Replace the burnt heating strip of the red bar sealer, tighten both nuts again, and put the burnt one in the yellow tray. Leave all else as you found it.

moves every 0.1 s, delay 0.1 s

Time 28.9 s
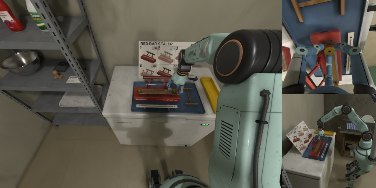C552 R557643370500600500421500438034t500475646i522513646m478513647e555532297 E500552

R500500500500552501500
R500500500500553501500
R500500500500553500500
R500500500500552500500
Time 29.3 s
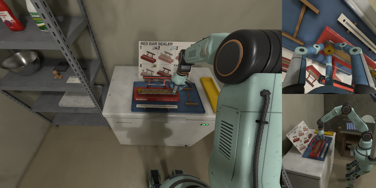C552 R557643370500600500401500513034t500475647i522513647m478512647e554532297 E500552

R500500500500553501500
R500500500500553501500
R500500500500553501500
R500500500500552500500
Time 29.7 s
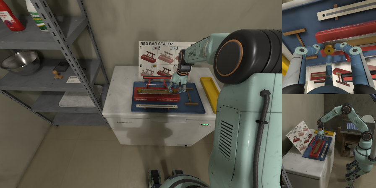C552 R557643370500600500440500580034t500475647i522513647m478512647e555532297 E500552

R501500500500552500500
R500500500500552501500
R500500500500553501500
R500500500500552500500
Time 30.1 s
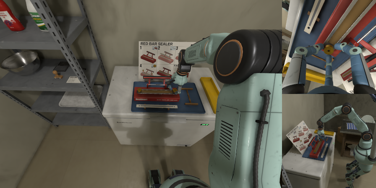C552 R557643370500600500516500599034t500475647i522513647m478512647e555532297 E500552

R500500500500547500500
R500500500500539500500
R500500500500523500500
R500500500500508500500
